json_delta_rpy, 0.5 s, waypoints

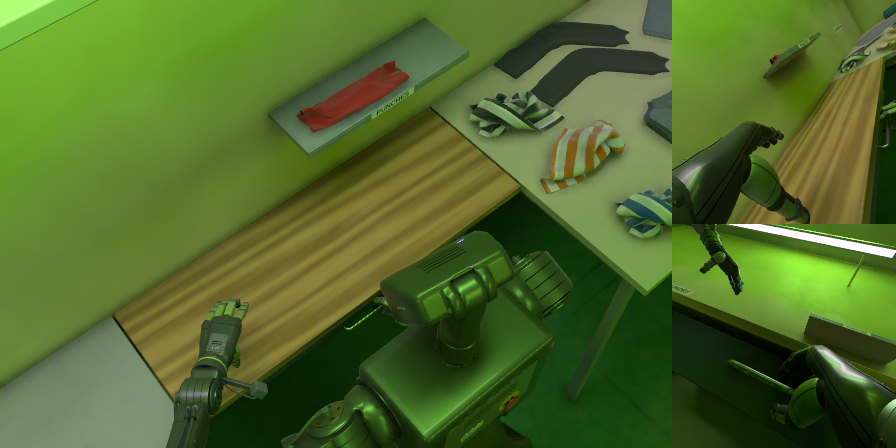R 385 -131 710, 87 45 -22, 20 9 98, 33, tips 15 21 125, 24 73 125, 6 67 123, -10 40 62, -22 39 56. L 407 209 953, 33 -34 -88, -62 63 -47, 96, tips 15 12 123, 21 -106 124, 4 -106 125, -13 -107 122, -28 -104 103. Base. Camera -325 439 2433, 46 -31 -83, -62 -79 -5

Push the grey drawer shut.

{"right": {"position": {"x": -4.0, "y": -1.9, "z": 0.0}, "rotation": {"roll": 0.1, "pitch": -0.3, "yaw": -0.1}, "grip": 0.43, "thumb": {"thumb_x": 0.0, "thumb_y": 0.5, "thumb_z": 0.1}, "index": {"index_x": 0.2, "index_y": -0.4, "index_z": 0.3}, "middle": {"middle_x": 0.4, "middle_y": 17.7, "middle_z": 4.2}, "ring": {"ring_x": -0.4, "ring_y": 0.0, "ring_z": 7.6}, "little": {"little_x": 0.4, "little_y": -0.1, "little_z": 2.7}}, "left": {"position": {"x": 0.8, "y": 0.1, "z": -0.5}, "thumb": {"thumb_x": 0.1, "thumb_y": -0.6, "thumb_z": -0.1}, "index": {"index_x": -0.3, "index_y": 0.3, "index_z": 0.0}, "middle": {"middle_x": -0.1, "middle_y": -0.2, "middle_z": 0.0}, "ring": {"ring_x": 0.1, "ring_y": -0.1, "ring_z": 0.0}, "little": {"little_x": 0.3, "little_y": -0.2, "little_z": -0.1}}, "base": {"forward": 0.6, "left": 0.1, "turn_left": 0.0}}
